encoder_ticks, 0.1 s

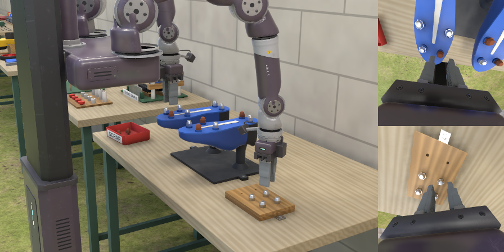R joints 22 59 44 69 2 8 35, 389 -324 73, 0 1 -100, 86 50 0, 30. L joints -29 4 70 96 0 9 -151, 283 67 233, 0 0 -100, 0 -100 0, 30. Torso joints 926. Base. Camera -439 -1363 641, 46 84 -30, 87 -49 -1
2304,2721,2550,2829,2071,2142,2450,30,1722,2090,2848,3144,2044,2154,327,30,926,0,0,2048

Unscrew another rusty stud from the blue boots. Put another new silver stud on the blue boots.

2302,2720,2551,2830,2072,2140,2452,30,1727,2088,2849,3147,2045,2153,322,30,926,0,0,2048
